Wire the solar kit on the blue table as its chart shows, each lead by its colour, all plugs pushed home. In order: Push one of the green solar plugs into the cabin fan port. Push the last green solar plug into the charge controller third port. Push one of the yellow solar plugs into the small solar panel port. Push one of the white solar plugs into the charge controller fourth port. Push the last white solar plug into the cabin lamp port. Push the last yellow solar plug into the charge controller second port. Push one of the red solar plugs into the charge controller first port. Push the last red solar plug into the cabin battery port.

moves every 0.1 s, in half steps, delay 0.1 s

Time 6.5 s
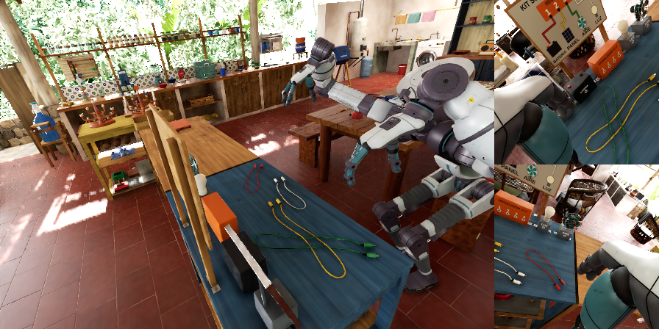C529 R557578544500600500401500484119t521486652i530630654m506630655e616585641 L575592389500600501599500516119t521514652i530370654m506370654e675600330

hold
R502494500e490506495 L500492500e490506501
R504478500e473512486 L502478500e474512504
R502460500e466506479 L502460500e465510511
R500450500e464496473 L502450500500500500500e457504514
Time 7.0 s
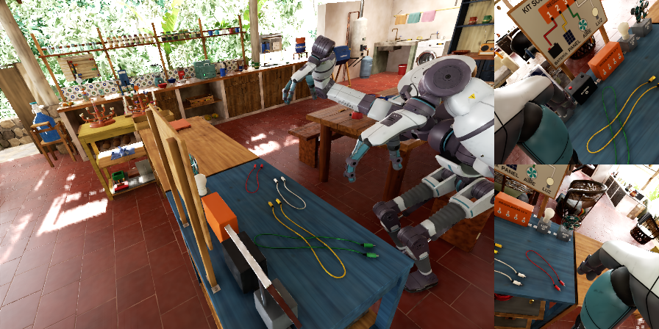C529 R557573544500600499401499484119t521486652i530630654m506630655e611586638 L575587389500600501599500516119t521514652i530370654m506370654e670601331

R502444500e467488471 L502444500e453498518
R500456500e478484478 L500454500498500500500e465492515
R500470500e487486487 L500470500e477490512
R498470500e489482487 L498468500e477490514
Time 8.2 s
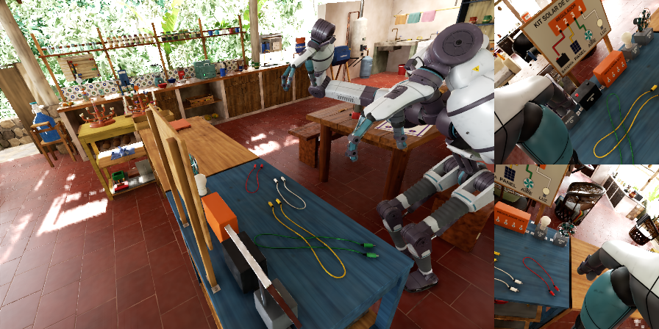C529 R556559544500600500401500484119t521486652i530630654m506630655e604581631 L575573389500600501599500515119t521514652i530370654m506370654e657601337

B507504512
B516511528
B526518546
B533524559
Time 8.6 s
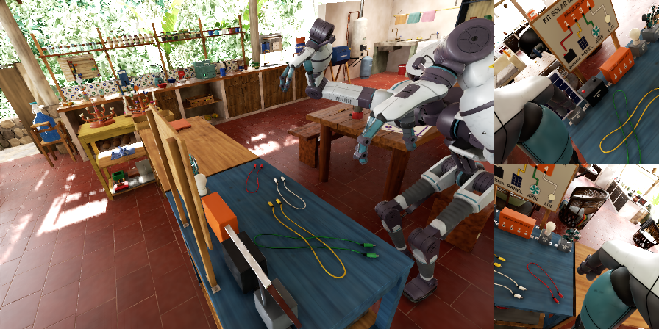C529 R549559529500600499403499477119t521486652i530630654m506630655e590581618 L579572375500600500597500523119t521514652i530370654m506370654e664601328

B537527566
B538527568
B535525564
B530522555
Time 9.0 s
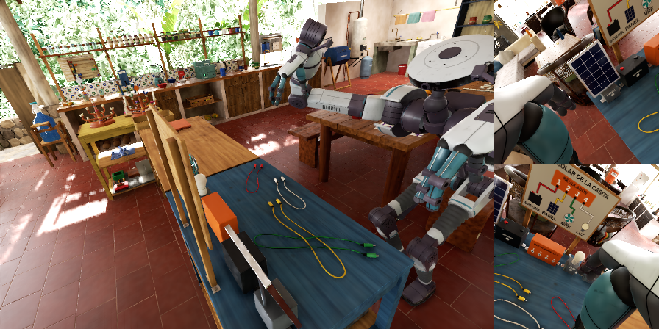C529 R534559478500600500409500458119t521486652i530630654m506630655e557581575 L592573333500600501591499541119t521514652i530370654m506370654e686601305

B522516541
B513509524
hold
hold
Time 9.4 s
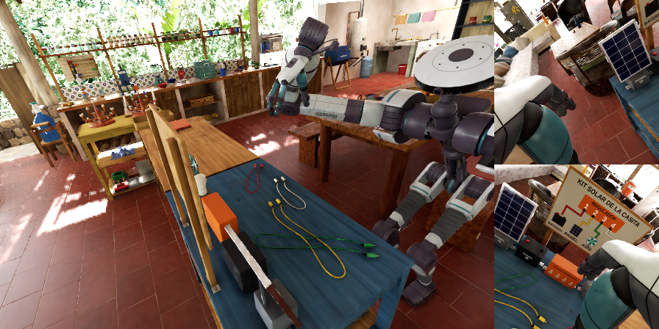C529 R531559456500600501413501451119t521486652i530630654m506630655e546581555 L601574316500600502587499548119t521514652i530370654m506370654e697601297

hold
hold
hold
hold
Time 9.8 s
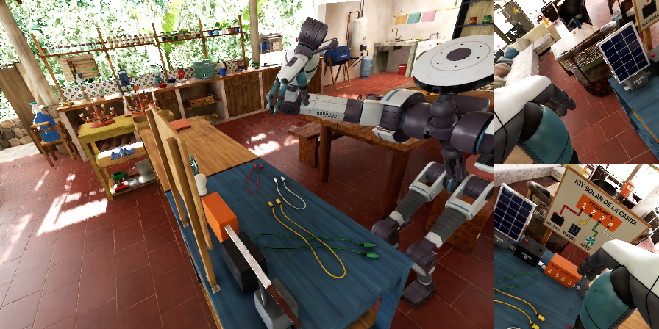C529 R531559458500600500413500451119t521486652i530630654m506630655e546581556 L601573318500600501588500548119t521514652i530370654m506370654e696601298

hold
hold
hold
hold
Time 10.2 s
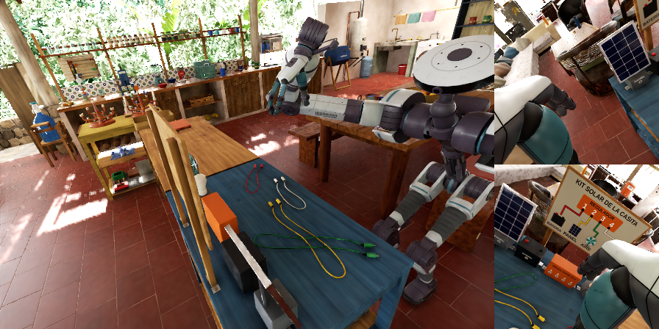C529 R531559458500600500413500451119t521486652i530630654m506630655e546581556 L601573318500600501588500548119t521514652i530370654m506370654e696601298

hold
Ri499500500m500494500
Ri496500500m500465495
Ri494500499m501435470
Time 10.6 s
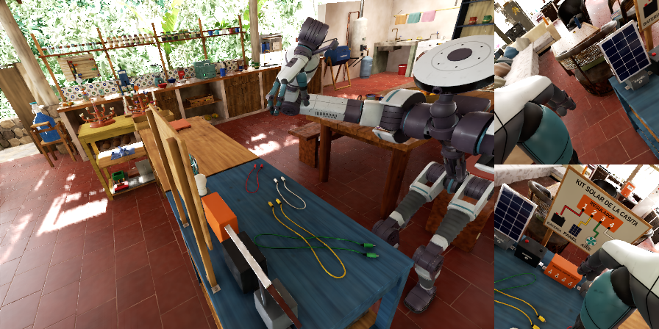C529 R531559458500600500413500451116t521486652i528629654m506617654e546581556 L601573318500600501588500548119t521514652i530370654m506370654e696601298

Ri493500499m502439449
Rm503466449
Rm502489470
hold
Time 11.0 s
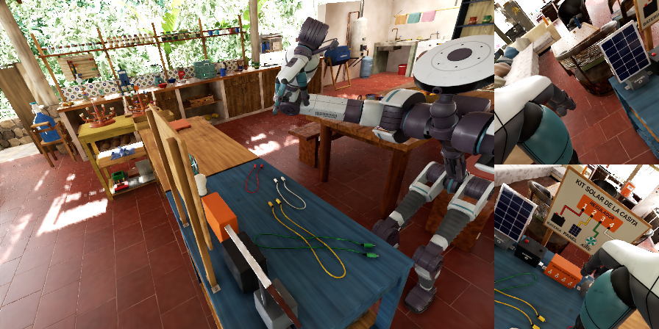C529 R531559458500600500413500451086t521486652i522630653m508555597e546581556 L601573318500600501588500548119t521514652i530370654m506370654e696601298

Rm500499496
hold
R504506496500498500500t500503501i500490502e502498504
R509518487500496500500t500507501i500486502e507494513
R516540471500492498500t500509501i500485501e514486525
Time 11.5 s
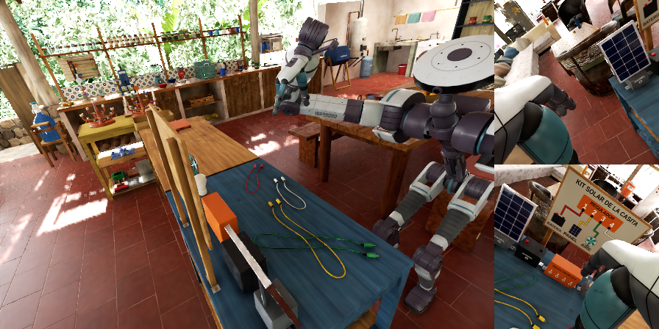C529 R531560457500600500413500450081t522488652i521623654m508554593e547581557 L601573318500600501588500548119t521514652i530370654m506370654e696601298

R524562452498488496500t500510500i500489500e517484531
R533580439498484496500t500510500i500490500e510496519
R536588431498482496500t500510500i500490496e496516500
R536594429498480494500t500510500i501489490e487532483
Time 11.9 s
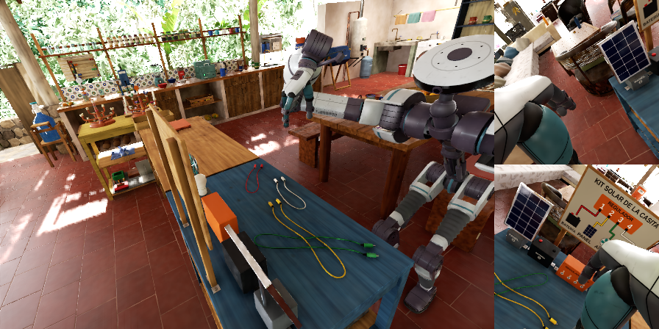C529 R537573447502600500418502443059t522501653i521607654m508554593e548580560 L601573318500600501588500548119t521514652i530370654m506370654e696601298

R536592427496480494500t500510499i502490485
R538594429498480494500t500510494i502491486
R538592429498480494500t501511485i502492491
R538592429498482496500t502511482
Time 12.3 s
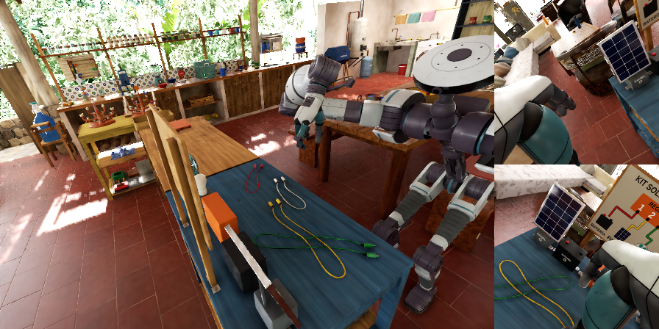C529 R545593432506600500427504431038t522515649i524592637m508554593e544588553 L601573318500600501588499548119t521514652i530370654m506370654e696601298

R538592427498482496500t502508487e482540457
R538592427498482494500t501508494i501496500e482544457
R538592429498480494500t500503498e484546453
R538594429498480494500e486550447
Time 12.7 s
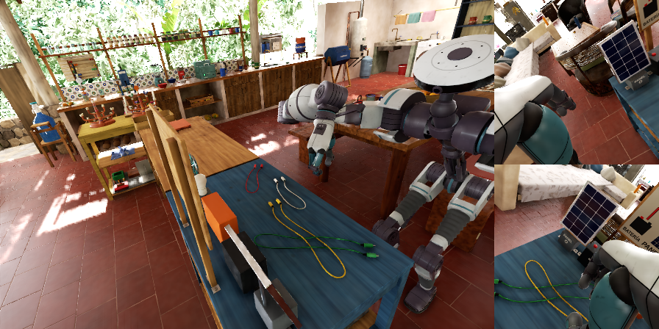C529 R554612417509600500437506422023t524527634i525587635m508554593e540597543 L601573318500600501588500548119t521514652i530370654m506370654e696601298

R536592429498482496500t500501500i500499500e488548447
R538592429498482496500t500504500
R538594429500482496500t500502499i500498499
R538592427500482496500t500501500i499500500
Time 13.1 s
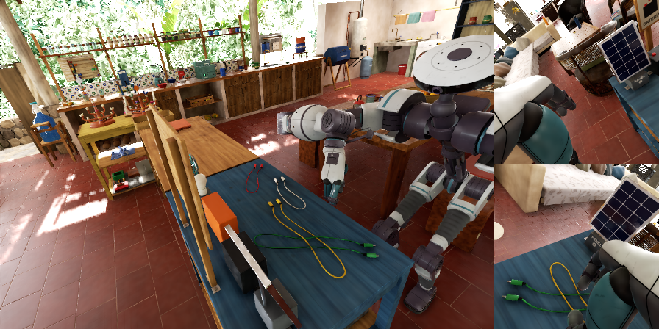C529 R562631403513599501449507415020t524529633i526585635m508554593e538607531 L601573318500600501588499548119t521514652i530370654m506370654e696601298

R538592427498482496500i500499500
R536590429498482496500t500503500i500498500m500500498
R535588433500482496500t500501500i500501500m500500501
R529574443500486496500t500501500m500500501
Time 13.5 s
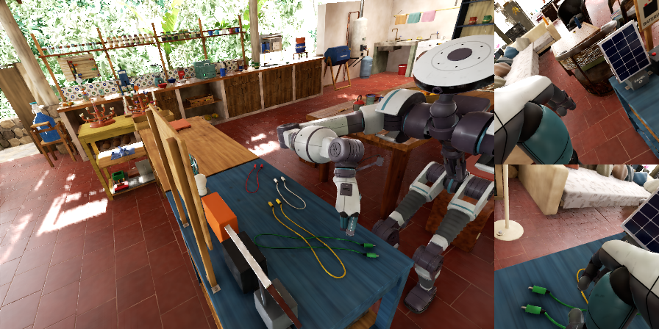C529 R570650388515599503461509409017t524531633i526583635m508554592e538618517 L601573318500600501588499548119t521514652i530370654m506370654e696601298

R521554460498490498500
R512530477
R505512492
hold
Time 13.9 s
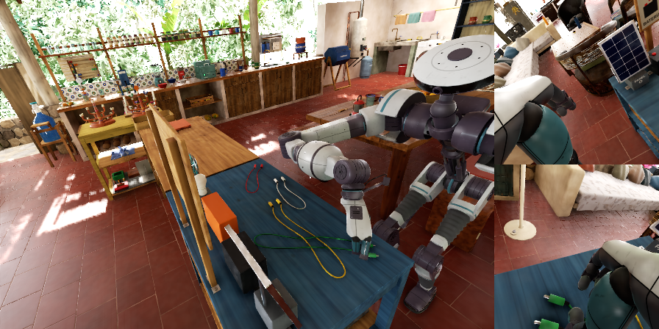C529 R574660380517599504466510406018t524531633i525585635m508554593e539623512 L601573318500600501588499548119t521514652i530370654m506370654e696601298

hold
hold
R502508498t500503500i500497500
R504516498t500505500i500495500
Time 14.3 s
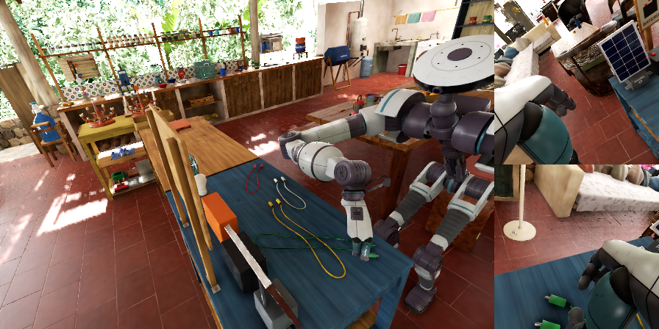C529 R574660380516599504466509406017t524532633i525585635m508554593e539623512 L601573318500600501588500548119t521514652i530370654m506370654e696601298

R506522498e500506500
R506524500500500498500i501495500
R506526500
R504524500t500501500
